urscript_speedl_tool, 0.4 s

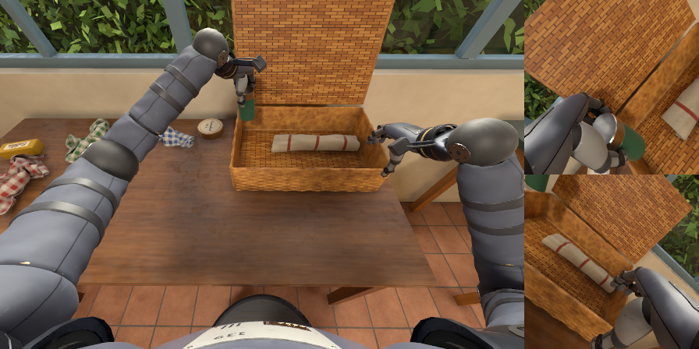R 305 382 359, -1 98 18, -8 -18 98, 85, tips 15 -3 124, 21 97 125, 4 97 125, -13 97 121, -28 97 106. L -49 348 582, 4 99 12, -34 13 -93, 48, tips 15 -14 125, 21 -76 125, 4 -76 125, -13 -70 122, -27 -72 109. Base. Head 0 52. Camera 584, 0 79 62, 100 0 0

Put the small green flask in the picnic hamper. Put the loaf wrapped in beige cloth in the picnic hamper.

speedl(in_tool([0.000, 0.000, 0.000, 0.00, 0.00, 0.00]), a=5) # right
rq_move(29) # right
set_thumb([0.000, 0.000, 0.000]) # right
set_index([0.000, 0.000, 0.000]) # right
set_middle([0.000, 0.000, 0.000]) # right
set_ring([0.000, 0.000, 0.000]) # right
set_little([0.000, 0.000, 0.000]) # right
speedl(in_tool([0.038, -0.125, 0.059, 0.00, 0.00, 0.03]), a=5) # left
rq_move(167) # left
set_thumb([0.004, 0.000, 0.000]) # left
set_index([0.000, 0.000, 0.000]) # left
set_middle([0.000, 0.000, 0.000]) # left
set_ring([0.000, 0.000, 0.000]) # left
set_little([0.000, 0.000, 0.000]) # left
set_base([0.000, 0.000, 0.000])
set_head([0.00, 0.00])
